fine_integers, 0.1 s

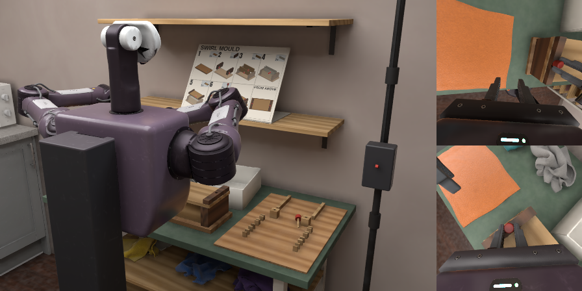R 499 255 998, 27 39 -88, 82 -57 0, 20. L 470 409 1023, 0 -26 -97, -4 -96 26, 38. Base. Camera -697 -656 1588, 84 46 -30, 48 -88 0
49947,25519,99835,-25206,-13203,-6389,2012,47000,40904,102349,28781,-601,7,3760,0,0,0

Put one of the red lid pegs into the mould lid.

49952,25521,99831,-25208,-13200,-6388,3212,47001,40912,102338,28761,-584,22,3760,-2,9,3
